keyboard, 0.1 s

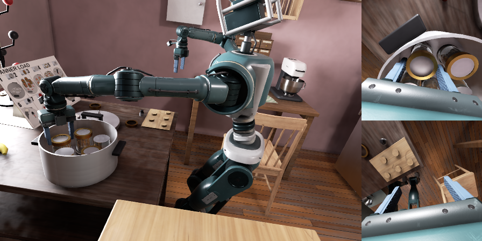R 26 302 1310, 1 100 0, 34 0 94, 100. L -403 480 712, 0 100 0, 73 0 68, 67. Base. Camera 588, 5 44 90, 99 -12 0

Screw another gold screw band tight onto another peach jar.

L> f2 e8 x10
